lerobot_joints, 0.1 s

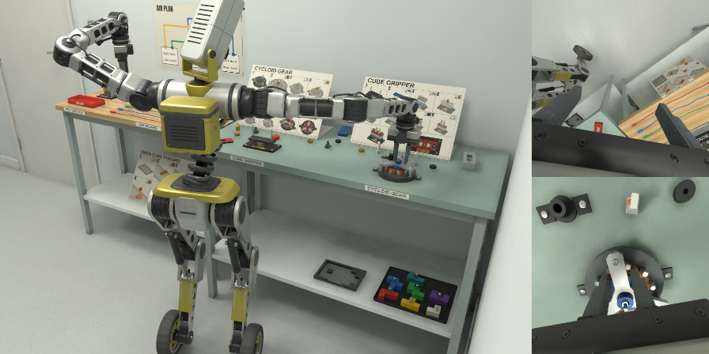R joints 70 93 -81 59 -83 81 -20, 276 -699 54, 0 0 -100, -25 -97 0, 30. L joints 22 122 -1 107 -55 102 -52, 285 425 317, 0 0 -100, 91 41 0, 110. Torso joints 399. Base. Camera -1472 -601 778, 88 22 -43, 24 -97 0
{"right_j1.pos": 69.6, "right_j2.pos": 93.4, "right_j3.pos": -80.7, "right_j4.pos": 59.1, "right_j5.pos": -83.3, "right_j6.pos": 81.2, "right_j7.pos": -20.1, "right_grip.pos": 27, "left_j1.pos": 22.1, "left_j2.pos": 121.5, "left_j3.pos": -1.0, "left_j4.pos": 106.6, "left_j5.pos": -54.6, "left_j6.pos": 102.0, "left_j7.pos": -51.7, "left_grip.pos": 100, "t1.pos": 399.2, "forward.pos": 0.0, "left.pos": 0.0, "turn_left.pos": 0.0}

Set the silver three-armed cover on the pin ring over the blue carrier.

{"right_j1.pos": 69.6, "right_j2.pos": 93.4, "right_j3.pos": -80.8, "right_j4.pos": 59.2, "right_j5.pos": -83.2, "right_j6.pos": 81.0, "right_j7.pos": -20.0, "right_grip.pos": 35, "left_j1.pos": 22.1, "left_j2.pos": 121.5, "left_j3.pos": -1.0, "left_j4.pos": 106.6, "left_j5.pos": -54.6, "left_j6.pos": 102.0, "left_j7.pos": -51.7, "left_grip.pos": 100, "t1.pos": 399.2, "forward.pos": 0.0, "left.pos": 0.0, "turn_left.pos": 0.0}
